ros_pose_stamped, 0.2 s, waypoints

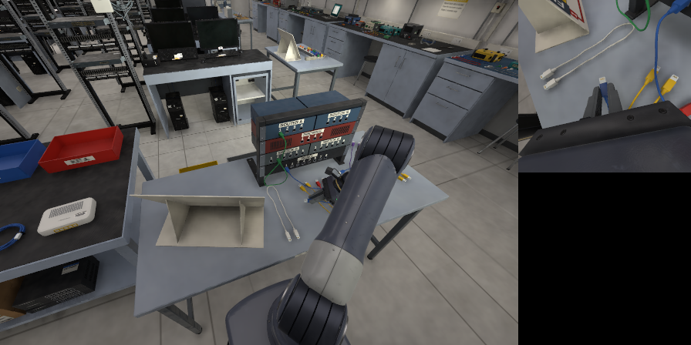R 438 -276 55, 28 64 -71, 92 -39 1, 13. Base. Head -20 45. Camera 18 124 753, 66 -24 -71, -34 -94 0
pose: {position: {x: 0.4377, y: -0.2760, z: 0.0554}, orientation: {x: -0.771, y: -0.512, z: -0.319, w: 0.203}}
gripper: {position: 0.0133}
base: {forward: 0.0000, left: 0.0000, turn_left: 0.000}
head: {pan: -0.351, tilt: 0.785}

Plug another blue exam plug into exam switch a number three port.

pose: {position: {x: 0.4379, y: -0.2688, z: 0.0838}, orientation: {x: -0.801, y: -0.464, z: -0.331, w: 0.183}}
gripper: {position: 0.0000}
base: {forward: 0.0000, left: -0.0001, turn_left: 0.000}
